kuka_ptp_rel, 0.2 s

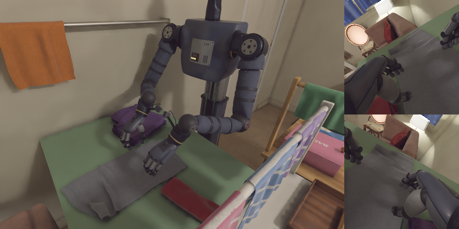R joints 22 17 -46 103 -1 -75 63, 528 -42 883, 9 20 -98, 99 -15 6, 54, tips 15 12 124, 21 81 125, 4 81 125, -12 81 122, -28 83 110. L joints 14 11 -18 100 17 -68 15, 552 110 883, 2 -21 -98, -99 15 -6, 53, tips 15 -13 125, 21 -81 125, 4 -81 125, -13 -82 121, -28 -83 109. Torso joints 790. Base. Camera 905 490 1441, -65 -55 -53, -66 75 3

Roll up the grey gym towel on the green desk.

R: PTP_REL {A1 -2.67, A2 0.58, A3 -1.03, A4 3.22, A5 -2.35, A6 -1.05, A7 1.40}
R: GRIP(53.0)
L: PTP_REL {A1 -3.49, A2 2.52, A3 -1.10, A4 4.04, A5 0.14, A6 0.95, A7 2.16}
L: GRIP(52.7)
SET_torso({t1 -0.9})
